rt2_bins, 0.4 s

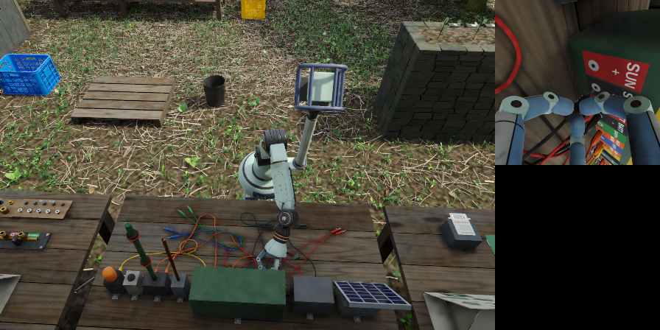R 674 -1 41, 66 -32 -68, 38 -64 67, 10, tips 0 -14 132, 11 5 132, -12 7 132. Base. Camera 1264 -62 1359, -67 -2 -74, -3 100 0

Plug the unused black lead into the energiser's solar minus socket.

0 133 127 127 128 128 128 255 128 128 128 128 128 128 128 128 128 128 128 128
